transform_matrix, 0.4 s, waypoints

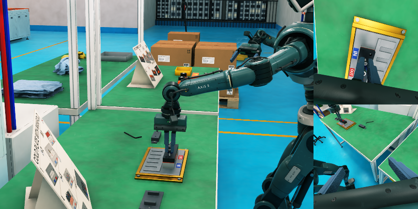R 365 -287 270, 29 77 -57, 94 -35 0, 110. L 416 633 85, 1 -1 -100, 97 25 1, 9. Base. Camera -86 1964 626, 37 -89 -26, -92 -39 2
right matrix: 0.201 0.936 0.289 0.365 0.535 -0.352 0.768 -0.287 0.821 0.000 -0.571 0.270; gripper: 0.110
left matrix: -0.254 0.967 0.012 0.416 0.967 0.254 -0.009 0.633 -0.012 0.010 -1.000 0.085; gripper: 0.009
base: 0.000 0.000 0.000

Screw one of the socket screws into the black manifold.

right matrix: 0.202 0.936 0.289 0.365 0.534 -0.352 0.769 -0.287 0.821 -0.001 -0.571 0.270
left matrix: -0.253 0.967 0.012 0.416 0.967 0.254 -0.009 0.633 -0.012 0.010 -1.000 0.074; gripper: 0.000
